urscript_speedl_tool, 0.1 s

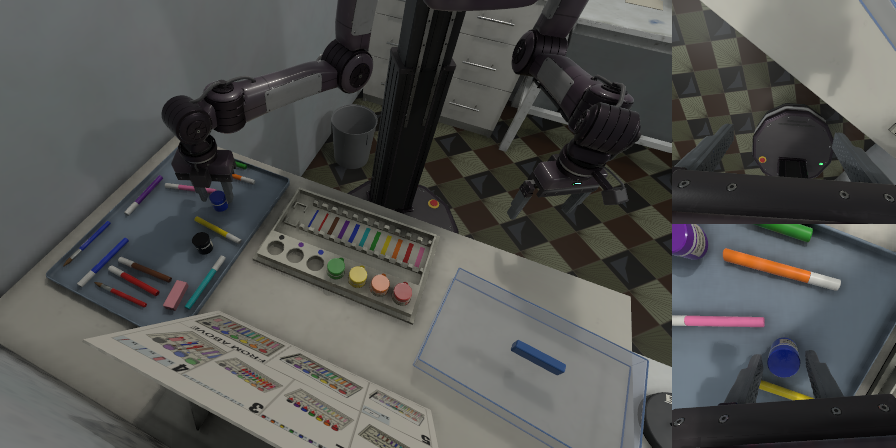R -253 626 515, 0 100 0, 100 0 -3, 47. L 432 572 446, 0 100 0, -99 0 -14, 110. Base. Camera 670, 2 82 58, 100 -2 0

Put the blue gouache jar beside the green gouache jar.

speedl(in_tool([0.006, 0.006, 0.026, -0.05, 0.01, 0.00]), a=5) # right
rq_move(239) # right
speedl(in_tool([0.000, 0.000, 0.000, 0.00, 0.00, 0.00]), a=5) # left
rq_move(0) # left
set_base([0.000, 0.000, 0.00])
